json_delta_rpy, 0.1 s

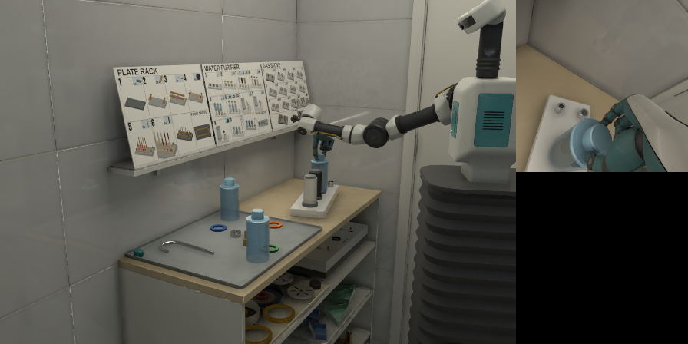R 516 -565 201, 0 0 -100, -47 -88 0, 23, tips 19 22 124, 16 75 125, 7 45 63, -10 43 56, -22 42 51. Base. Camera 376 1602 654, 19 -95 -24, -98 -19 0

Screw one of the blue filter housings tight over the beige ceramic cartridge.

{"arm": {"position": {"x": -0.8, "y": 0.2, "z": 0.6}, "rotation": {"roll": 0.0, "pitch": 0.0, "yaw": 7.9}}}
